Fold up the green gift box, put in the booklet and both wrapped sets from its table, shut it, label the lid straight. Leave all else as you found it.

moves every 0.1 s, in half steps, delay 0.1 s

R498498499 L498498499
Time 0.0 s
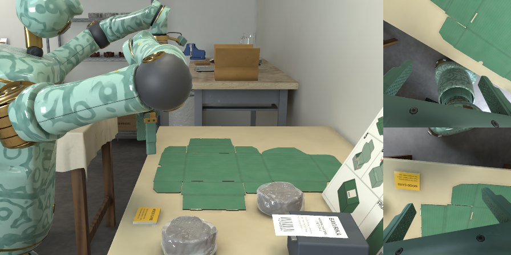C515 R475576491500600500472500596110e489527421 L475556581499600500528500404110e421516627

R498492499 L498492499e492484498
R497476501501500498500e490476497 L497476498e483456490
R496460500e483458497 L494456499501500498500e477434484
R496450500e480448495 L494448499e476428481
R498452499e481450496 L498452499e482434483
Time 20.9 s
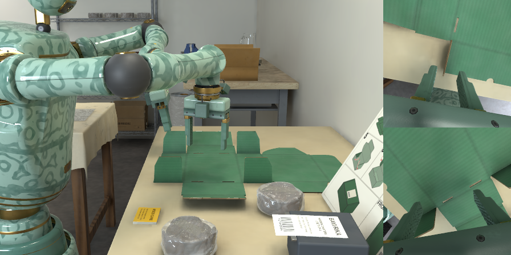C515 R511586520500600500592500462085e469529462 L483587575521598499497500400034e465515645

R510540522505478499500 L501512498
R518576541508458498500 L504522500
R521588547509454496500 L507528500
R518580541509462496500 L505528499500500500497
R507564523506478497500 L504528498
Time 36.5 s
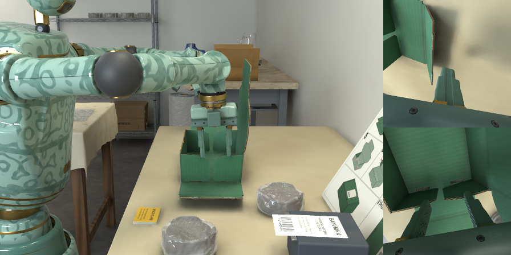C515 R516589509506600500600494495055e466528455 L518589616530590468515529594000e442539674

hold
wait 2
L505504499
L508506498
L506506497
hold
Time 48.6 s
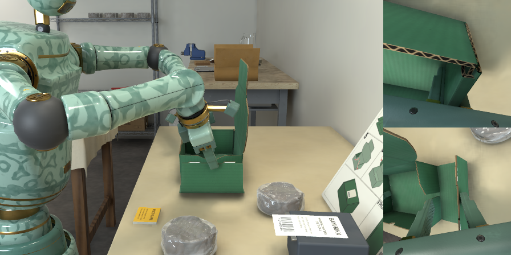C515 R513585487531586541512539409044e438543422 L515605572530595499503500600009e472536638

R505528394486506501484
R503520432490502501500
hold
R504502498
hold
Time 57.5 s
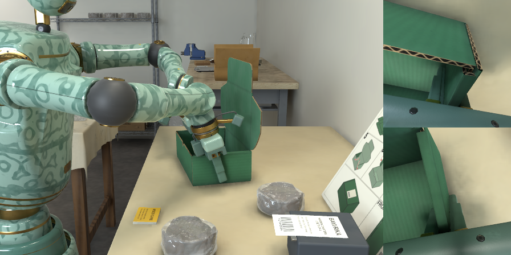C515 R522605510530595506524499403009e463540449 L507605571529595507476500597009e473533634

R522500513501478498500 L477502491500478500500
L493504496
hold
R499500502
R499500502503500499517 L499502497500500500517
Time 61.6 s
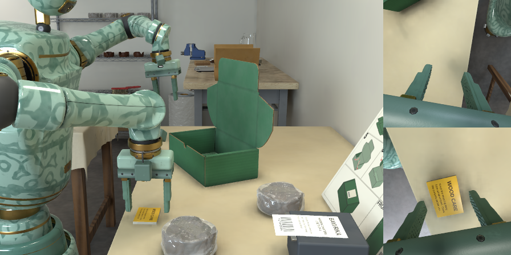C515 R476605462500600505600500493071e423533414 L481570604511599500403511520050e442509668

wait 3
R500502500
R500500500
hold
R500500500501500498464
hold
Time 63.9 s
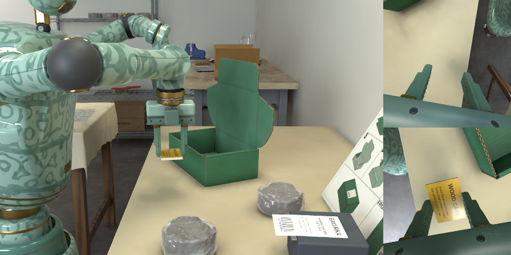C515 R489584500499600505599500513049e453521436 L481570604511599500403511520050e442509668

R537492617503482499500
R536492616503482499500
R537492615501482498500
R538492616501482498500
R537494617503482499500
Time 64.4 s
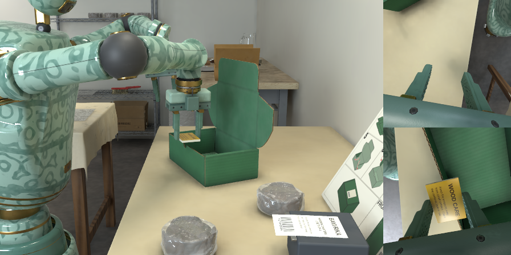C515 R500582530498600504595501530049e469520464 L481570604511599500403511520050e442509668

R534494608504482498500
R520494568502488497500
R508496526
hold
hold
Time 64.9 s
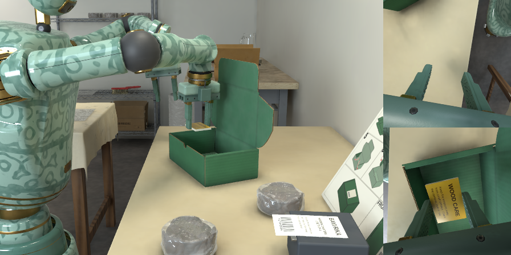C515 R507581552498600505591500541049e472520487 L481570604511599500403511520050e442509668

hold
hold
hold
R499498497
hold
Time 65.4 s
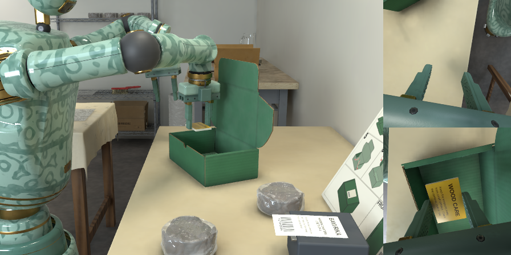C515 R507581551498600505591500541049e472520486 L481570604511599500403511520050e442509668

R498498499
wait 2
R512538500
R521578501
R517602503
R506600501
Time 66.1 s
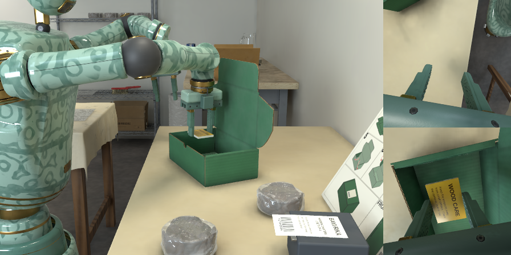C515 R509589551498600505591500541049e473525487 L480570604511599500403511520050e442509668

R500576500
R498550499
R500524500
hold
hold
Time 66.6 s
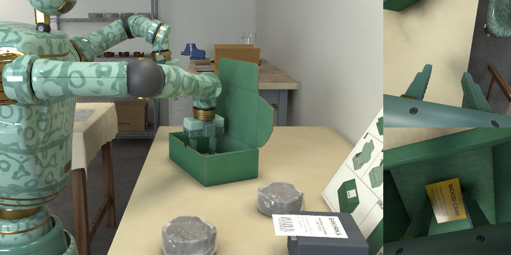C515 R510606551498600505591500542049e474535489 L481570604511599500403511520050e442509668

hold
R498498499500500500515
hold
hold
hold
R499472502
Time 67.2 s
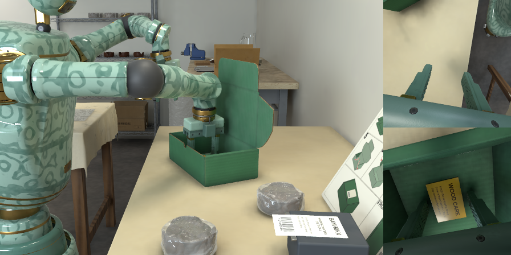C515 R510606551498600505591500542064e474535489 L481570604511599500403511520050e442509668

R499426502
R498394496
R493388489
R483414466499502502504
R471456432
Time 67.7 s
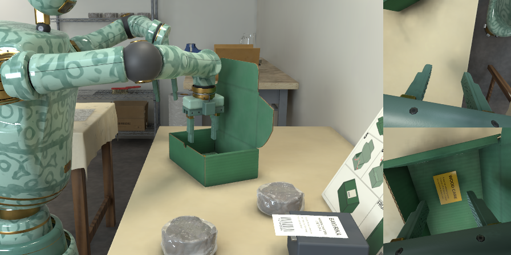C515 R509588550499600505591499541064e473524487 L481570604511599500403511520050e442509668

R460486402500504500504
R457498388500506500500
R453502386499506502504
R452504388499504502500
R452504388499504502504
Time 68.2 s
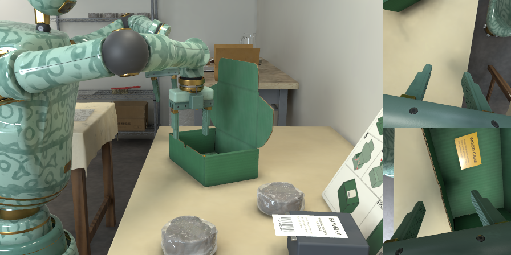C515 R500582527499600506593499538076e467519461 L481570604511599500403511520050e442509668

R453504386499504502500
R453504386497506501503
R453504386
R453504386499504502504
R453504386499506502500
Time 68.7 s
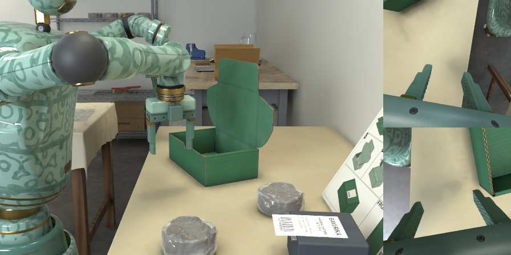C515 R487582498499600505594499534083e450519434 L481570604511599500403511520050e442509668

R452504388499506502504
R452504388499504502500
R453504386497504501504
R453504386497504501500
R453504386499506502504
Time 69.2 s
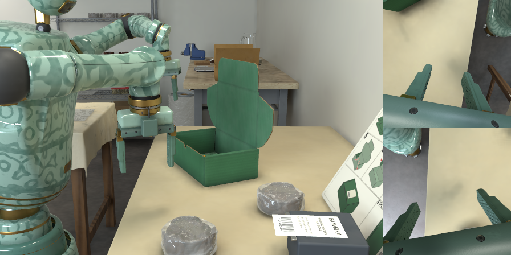C515 R475583469499600506595499530095e424525415 L481570604511599500403511520050e442509668

R453502386
R452502388497504501504
R452504388497506501500
R453504386497506501503
R453504386499504502500
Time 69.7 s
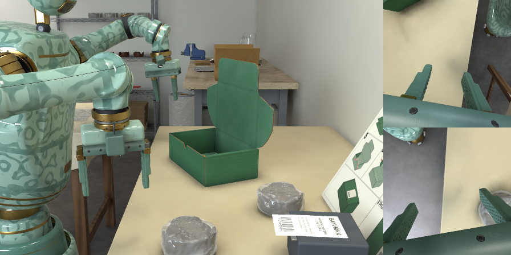C515 R462584440500600506597499526103e396536409 L481570604511599500403511520050e442509668

R453504386499504502504e435530508
R452504388497506501500e446524510
R462502410e461514507
R479500453
hold
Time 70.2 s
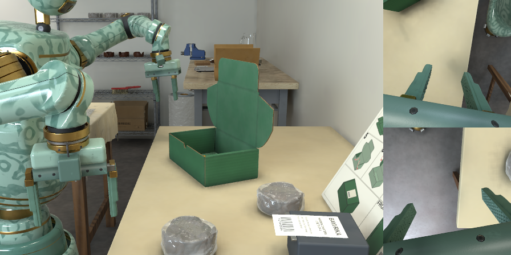C515 R451585412500600506598499522110e380543411 L480570604511599500403511520050e442509668

hold
hold
B499498504
B498493514
B497487529
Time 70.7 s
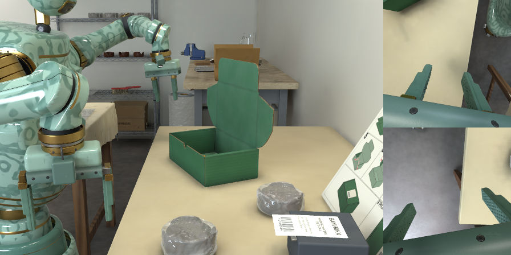C515 R450585411499600505597500522110e380542411 L480570604511599500403511520050e441509668

B495480545
B493474557
R498500499 B493469566
B493467571
B492467572
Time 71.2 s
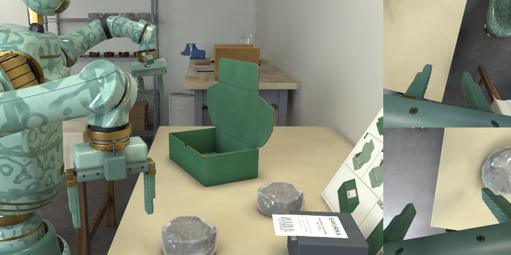C515 R470585415498600505592500539110e401542403 L466570611511599502401511503050e417510667

B492469569
B493472562
B494476551
B496482537
B497490521
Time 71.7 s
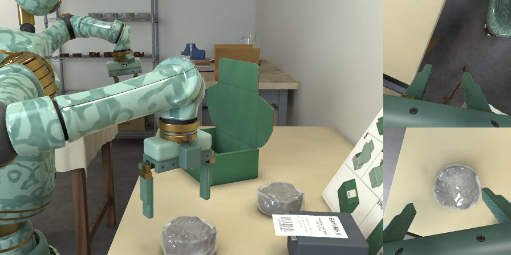C515 R495585426497600504581500559110e431542399 L446570616510599504403511480050e385510660

hold
hold
hold
hold
hold
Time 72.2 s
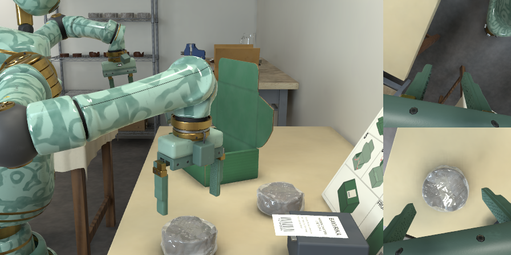C515 R499585429497600504578500562110e435542399 L443570616510599505403511476050e380510658

hold
hold
R498542496500502500500
R497584494
R499596495500502500500e490522501
R499580497e496520502
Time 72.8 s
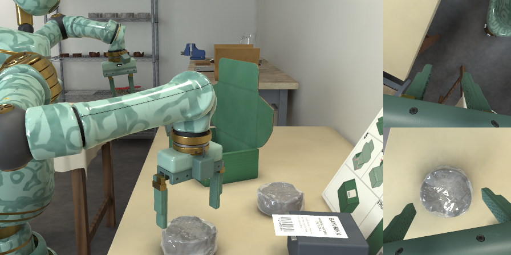C515 R498594428497600504579500562110e434544398 L443570616510599505403511476050e380510658

R500548500
hold
hold
hold
R500500500500500500475
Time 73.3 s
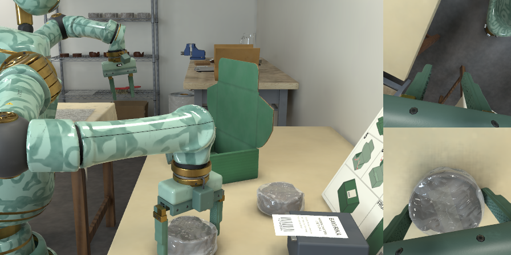C515 R498605428497600504579500561110e433546399 L443570616510599505403511476050e380509658

hold
hold
hold
R498474499
R498430499
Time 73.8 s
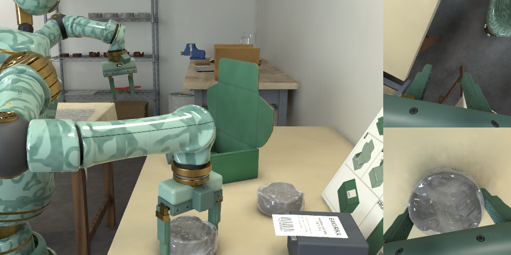C515 R498605428497600504579500561100e434546399 L443570616510599505403511476050e380509658

R498406511500498500500
R499412530e521484503
R503438558499496502500e537486508
R507468586500492500500e552482514
R508486605500490500500e563474519
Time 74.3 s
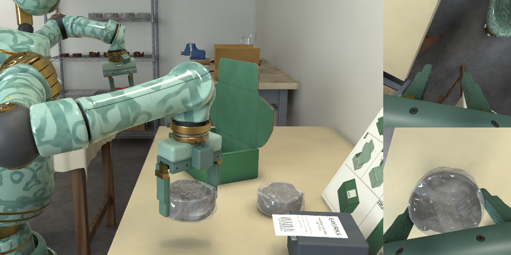C515 R499586434497600504578500562100e437542399 L443570616510599505403511476050e380509658

R507494613502490501500
R507494613502492501500
R507492613502492501500
R507492611503490499500
R507494613503490499500e579456556
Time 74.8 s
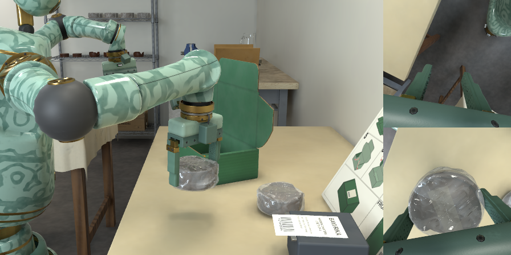C515 R502584462496600503573501569100e456534407 L443570616510599505403511476050e380510658

R507494613502490501500e577454566
R509492615500492500500
R507494613501492498500
R507494613503490499500
R508492612503490499500
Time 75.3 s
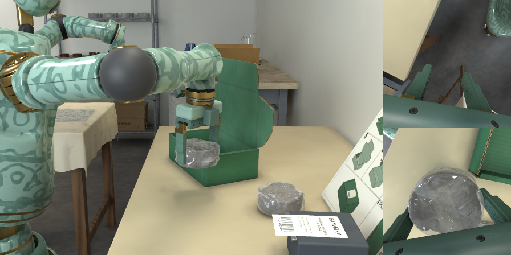C515 R504583492496600502567501574100e477523425 L443570616510599505403511476050e380510658

R508492612503492499500
R507492613503492499500
R507492613503490499500
R507494613502490501500
R509492615503490499500
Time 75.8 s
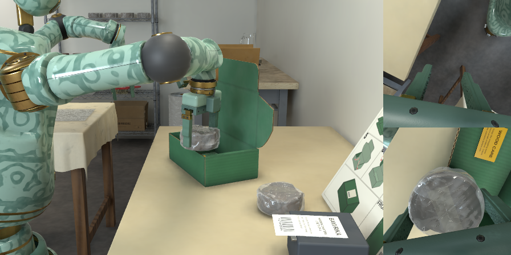C515 R507582521496600502560501580100e490520451 L443570616510599505403511476050e380510658

R509492615503492499500
R507492613503492499500
R506494587501492498500
R502496543
hold
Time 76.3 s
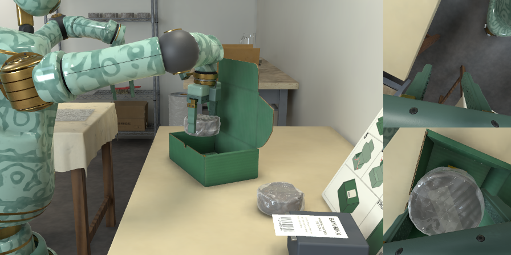C515 R510581549495600502553501584100e493519479 L443570616510599505403511476050e380510658

hold
R500498500
R499518502
R498556503
R497582501
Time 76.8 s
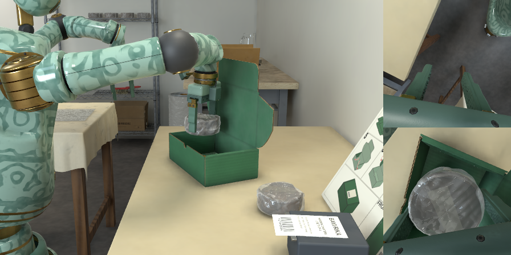C515 R510582551496600503553500585100e493520480 L443570616510599505403511476050e380510658

R499586502
R499570502
R500546500
R498524499
R498508499
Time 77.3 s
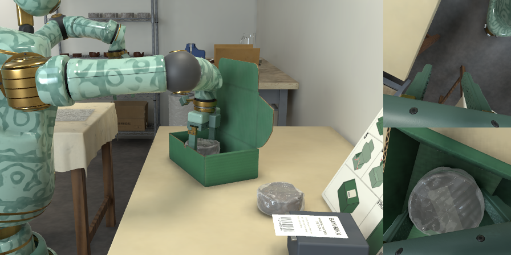C515 R510601551496600502553500585100e494531482 L443570616510599505403511476050e380510658

hold
hold
R498502499499500502510
hold
hold
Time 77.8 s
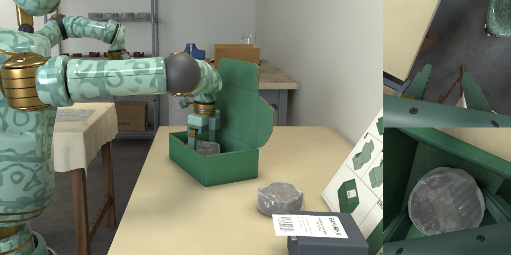C515 R510603551496600502553500585110e494532482 L443570616510599505403511476050e380510658

hold
R498490499
R498450499
R500408496
R505396484
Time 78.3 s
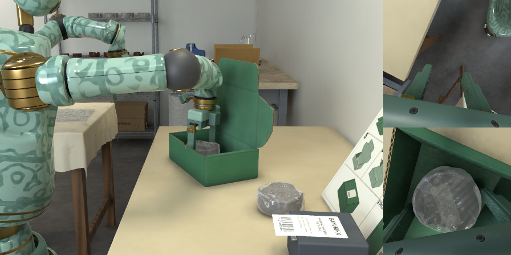C515 R510596551496600502553500585110e494529481 L443570616510599505403510476050e380510658

R512412468
R529448436500500500500
R541478408
R547494393
R548496391500498500500
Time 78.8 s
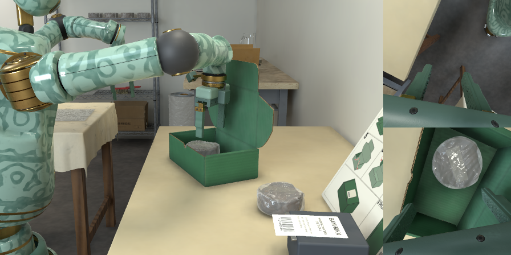C515 R516581535496600503553500585110e493519469 L443570616510599505403511476050e380510658

R548494391
R548494391
R548496391
R547494393
R547494393
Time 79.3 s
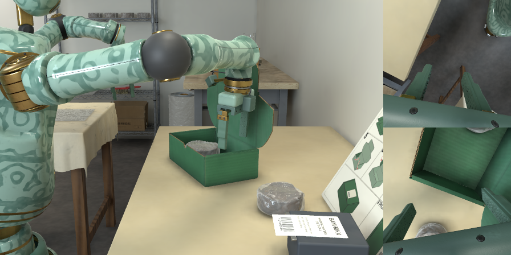C515 R529580507495600503552500585110e489519449 L443570616510599505403511476050e380510658

R549496394499500497500
R554504397
R556512401500498500500
R564522408
R565530418498498499500
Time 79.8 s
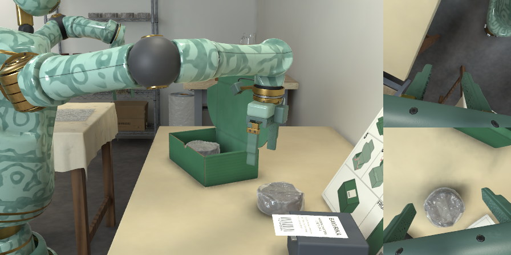C515 R542581479495600504551499586110e484521438 L443570616510599505403511476050e380510658

R542522448
hold
hold
hold
hold
